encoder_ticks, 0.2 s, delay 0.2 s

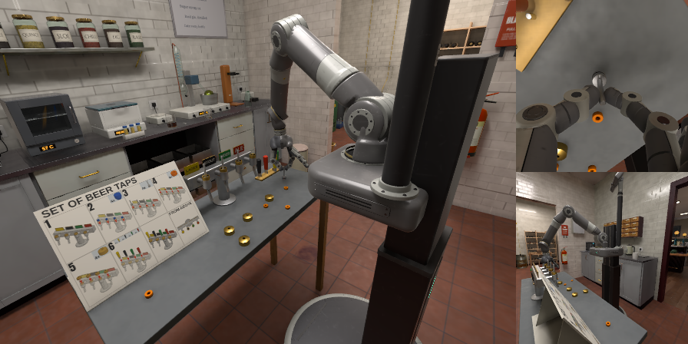R joints 5 49 -22 100 10 42 88, 560 -225 882, -6 -6 -100, -71 -69 8, 3, tips 0 -14 176, 30 113 167, 0 12 178, -30 114 166. Torso joints 846. Base. Camera -190 668 1392, 66 -62 -42, -70 -71 -6
2110,2609,1803,3187,2157,2529,3046,3,0,-14,176,30,113,167,0,12,178,-30,114,166,846,0,0,2048

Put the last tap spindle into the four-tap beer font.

2053,2513,1786,3214,2087,2605,3065,0,0,-8,173,30,102,173,0,2,174,-30,101,174,846,0,0,2048
